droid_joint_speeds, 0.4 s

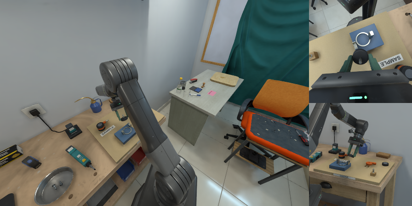R joints -63 49 67 5 93 10, 319 415 106, -29 -39 -87, -80 60 0, 48. Torso joints 486. Base. Camera -89 32 659, 73 26 -63, 34 -94 0

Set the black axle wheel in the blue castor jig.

[0.04, -0.45, 0.52, 0.19, -0.66, 0.92, 0.68, 0.000, 0.000, 0.000, 0.000]
